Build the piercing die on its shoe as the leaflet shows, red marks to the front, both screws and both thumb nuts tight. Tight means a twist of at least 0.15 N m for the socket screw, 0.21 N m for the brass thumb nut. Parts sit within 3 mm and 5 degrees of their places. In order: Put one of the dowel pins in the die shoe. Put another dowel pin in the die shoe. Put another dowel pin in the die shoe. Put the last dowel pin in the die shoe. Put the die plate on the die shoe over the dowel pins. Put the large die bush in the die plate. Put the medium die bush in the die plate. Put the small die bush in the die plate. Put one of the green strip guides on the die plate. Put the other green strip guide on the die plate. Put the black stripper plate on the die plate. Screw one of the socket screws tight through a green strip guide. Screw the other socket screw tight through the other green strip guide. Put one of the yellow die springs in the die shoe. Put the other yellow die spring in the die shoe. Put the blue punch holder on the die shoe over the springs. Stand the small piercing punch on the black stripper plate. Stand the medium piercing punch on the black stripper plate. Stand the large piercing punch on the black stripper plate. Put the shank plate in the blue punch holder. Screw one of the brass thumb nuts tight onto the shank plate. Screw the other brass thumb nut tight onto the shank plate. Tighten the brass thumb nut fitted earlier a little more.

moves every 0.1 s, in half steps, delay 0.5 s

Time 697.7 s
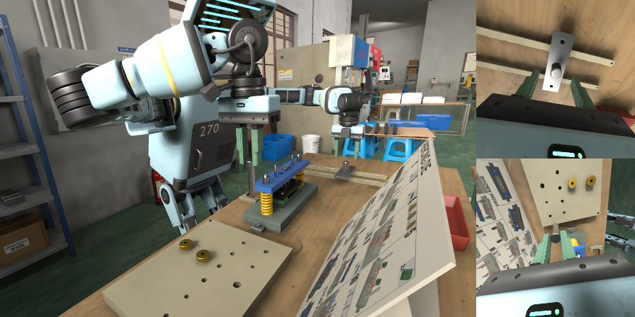C516 R504536368500600500419500559019e427499365 L603573482500600501580500440062e590513558

R544500598
R542500597e573486527
R541506595e570488531
R537526580e561502527
R529544561
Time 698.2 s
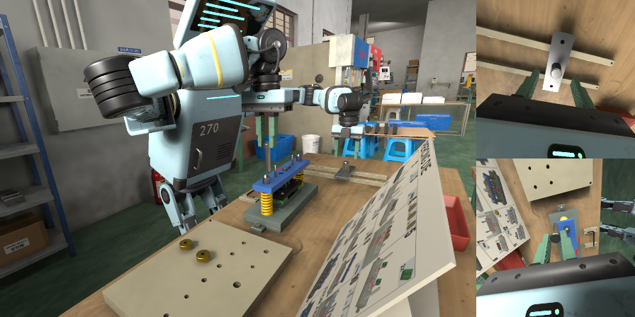C516 R515535395499600500419499559019e443496368 L603573482500600501580500440062e590513558

R515550533 L500502500
R504538511
R500524500
R498512500
R500504500
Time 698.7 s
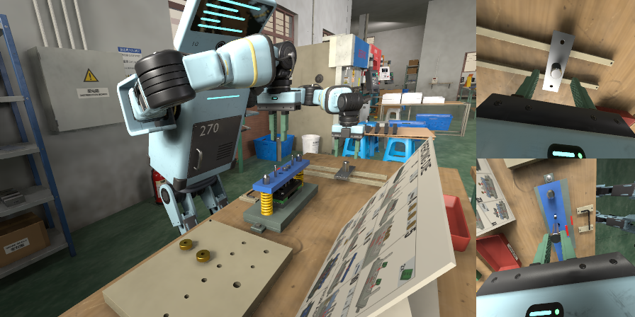C516 R526539420499600500419499559019e463494375 L603573483500600500580500440062e590513558

hold
hold
hold
hold
hold
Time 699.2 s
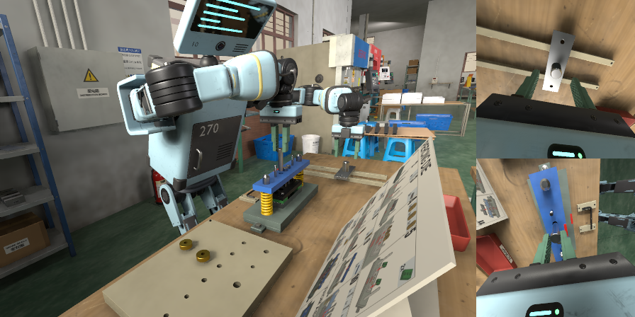C516 R528546422499600501419499559019e466498376 L603573482500600500580500440062e590513558

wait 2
R500502498
R500506498
R500508498
R500510500
R500510500
R498510500
R498510500
R500510500
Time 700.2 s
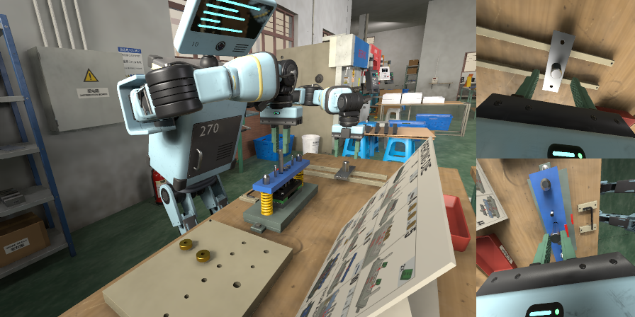C516 R528547422499600501419499559019e466499376 L603573483500600500580500440062e590513558

R500510500
R500510500
R500510500
R500510500
R500510500
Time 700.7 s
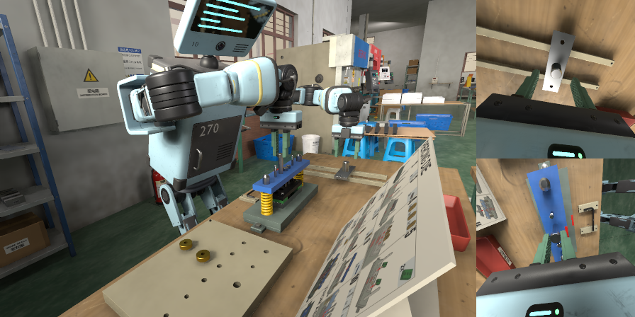C516 R527550422499600501419499559019e466501376 L603573483500600500580500440062e590513558

R500510500
R500510500
R500510498
R500508498
R500508500502500500500
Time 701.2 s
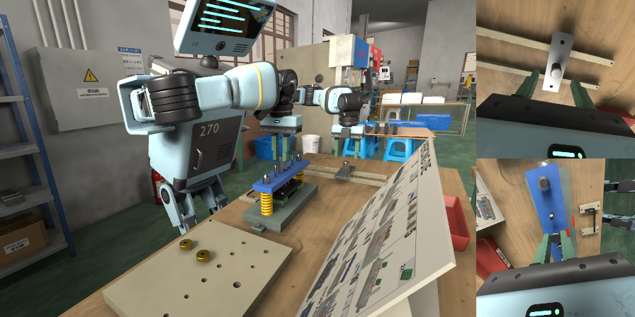C516 R528553422499600501419499559019e466502376 L603573483500600500580500440062e590513558

R500510500
R500512500
R500510500
R500510500
R500510500
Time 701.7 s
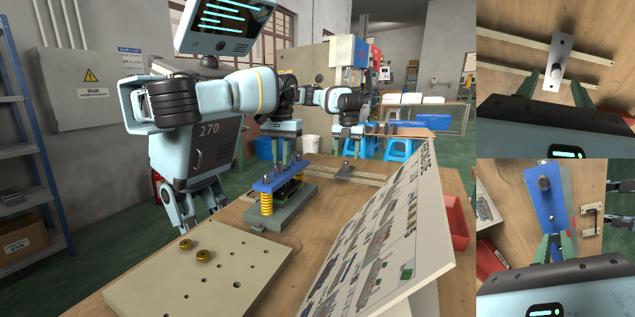C516 R528556422499600501419499559019e466504376 L603573483500600500580500440062e590513558

R500510500
R500508500
R500510500
R500510500
R500510500
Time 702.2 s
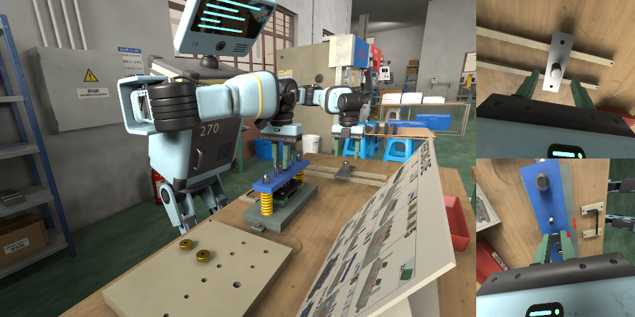C516 R528559422499600502419498559019e466506375 L603573483500600500580500440062e590513558

R500510500
R500508500
hold
R500500500500500498500
hold
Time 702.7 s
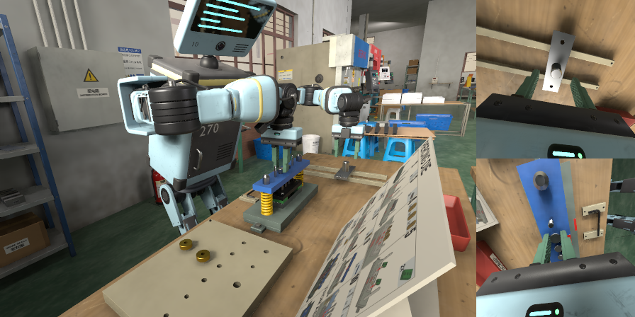C516 R528562422499600502419498559019e466507375 L603573483500600500580500440062e590513558

hold
R500502500500500500515 L500516500
R500502500500500500510e500492500 L502532500
L502542500
R502498500 L502544498
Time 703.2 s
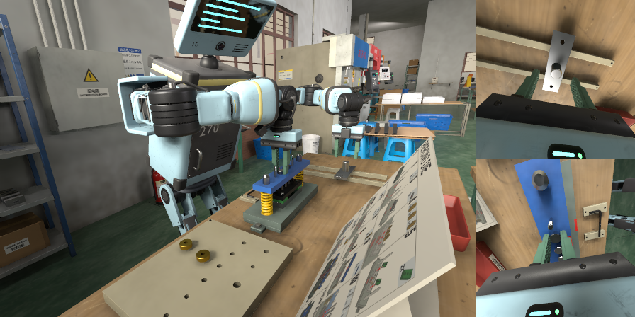C516 R527563422500600502419499559019e465508375 L603573483500600500580500440062e590513558

R500500500 L500544500
L500538500
L500532500
L500524498
L500516500
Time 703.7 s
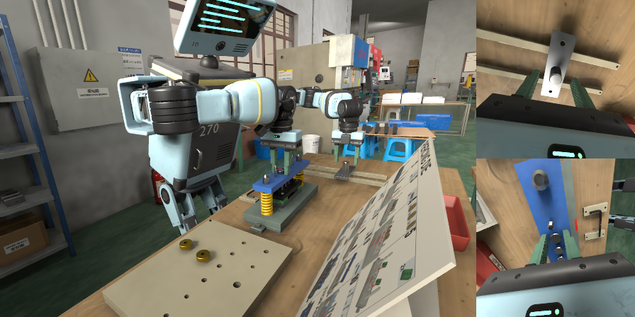C516 R528563422500600502419499559029e465507375 L603580483500600501580501440062e590516558

L500508500
hold
hold
L500500500500502500460
L500500500500502500460
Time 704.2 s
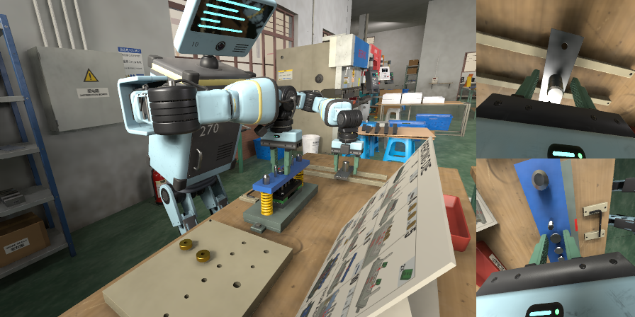C516 R528563422500600502419499559029e465507375 L603589482500600501580501440062e589520557

L500500500500500500460
L500500500500500500490
L500500500500500500490
L500500500500500500490
hold
hold
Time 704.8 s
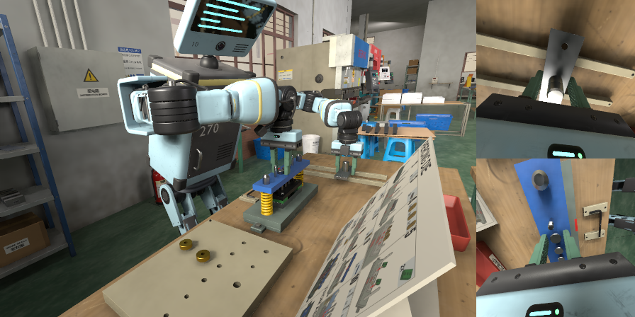C516 R528563422500600502419499559029e465507375 L603590482500600500580500440048e589520557

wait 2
R500480500 L500480500
R497458495500498500514 L500456500
R481442481500494500500 L499424496
R463440462500488502500 L491404493
R448460442500482500500 L480396485e505460495
R436486428500478500500 L471398478e504460486
R433498423500476500500 L456408467500500500500e504466474
R433498423500474500500 L446416458e506468462
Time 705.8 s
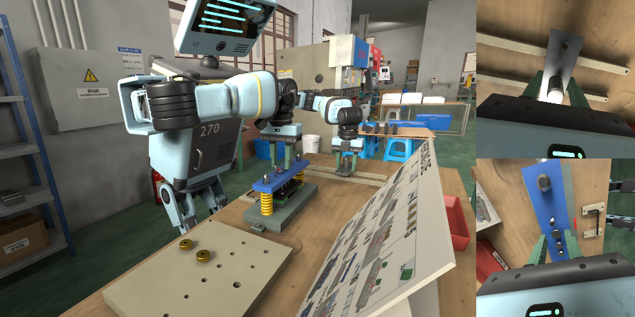C516 R527557421500600502418499558041e465505375 L604584483500600501580501440048e590519557

R433504423500474502500 L434436452e505474450
R433502423498476502500 L429446447e505478442
R434500424498476500500 L424456442e501480436
R433506423500476500500 L420474440e498486429
R434508424500476500500 L418480437e493486424
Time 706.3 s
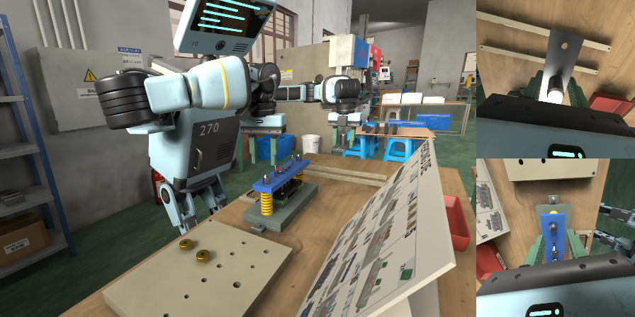C516 R512550403500600502409500541043e446502368 L596558477500600500580500440048e590509555

R434518424500476502500 L416490437e489490422
R438530428498476500500 L416494437e486492419
R441542433498478500500 L418496439e480494416
R450554442500480500500 L418496439e474494417
R459566451500484500500 L416496439e468494416
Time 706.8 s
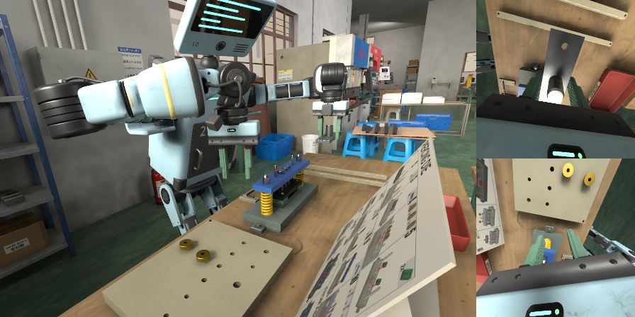C516 R493551381500600501402500518043e420504365 L575547461500600500580500440048e591504538

R473576466498490500500 L418502439e464496418
R485578482498494500500 L418502439e459496419
R493560493 L422502440e455496423
R498542498500500500500 L431506447e455500433
R500522500 L456514467e471506461
